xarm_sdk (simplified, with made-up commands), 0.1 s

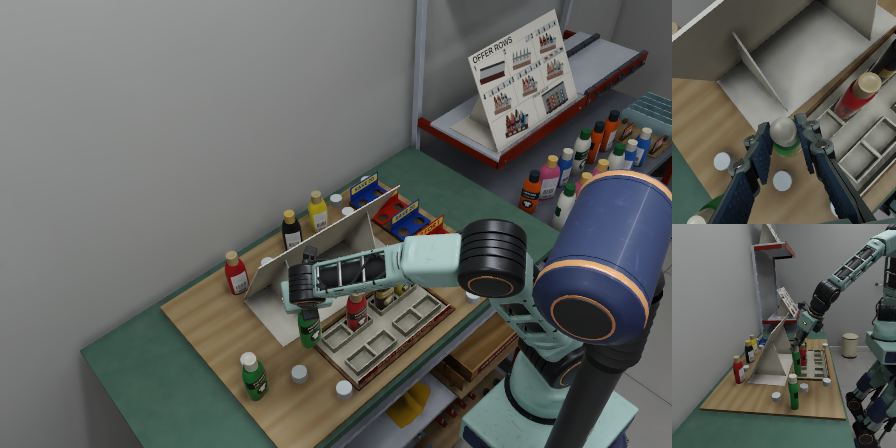R 498 234 199, 45 -25 -85, -49 -87 0, 29. Base. Camera -199 662 1239, 57 -43 -70, -65 -76 -6
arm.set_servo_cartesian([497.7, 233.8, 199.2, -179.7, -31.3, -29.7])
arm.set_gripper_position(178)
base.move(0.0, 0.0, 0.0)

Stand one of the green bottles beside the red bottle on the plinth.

arm.set_servo_cartesian([480.0, 193.5, 198.2, -179.9, -33.8, -34.6])
arm.set_gripper_position(8)
base.move(-0.1, -0.2, 0.0)
